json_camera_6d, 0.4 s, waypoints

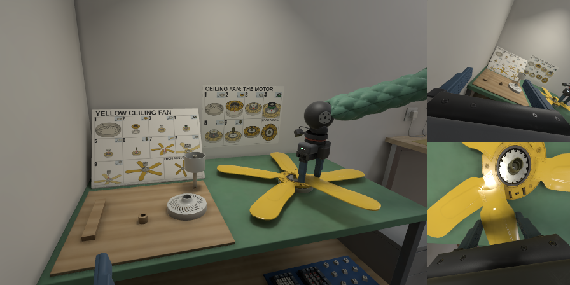R 324 115 788, -2 96 28, 85 -13 52, 72. L -166 142 216, -37 -35 86, 92 -26 28, 110. Base. Camera 416, 3 -96 -29
{"right": {"position": [0.324, 0.115, 0.788], "rotation": [-0.532, -0.252, 0.809, 0.847, -0.132, 0.515], "gripper": 0.072}, "left": {"position": [-0.166, 0.142, 0.216], "rotation": [-0.129, -0.899, -0.419, 0.922, -0.265, 0.283], "gripper": 0.110}, "base": [0.000, 0.000, 0.000]}

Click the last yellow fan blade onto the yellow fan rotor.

{"right": {"position": [0.327, 0.121, 0.792], "rotation": [-0.549, -0.249, 0.798, 0.836, -0.139, 0.531], "gripper": 0.057}, "left": {"position": [-0.166, 0.143, 0.216], "rotation": [-0.128, -0.899, -0.418, 0.922, -0.264, 0.284], "gripper": 0.110}, "base": [0.000, 0.000, 0.000]}
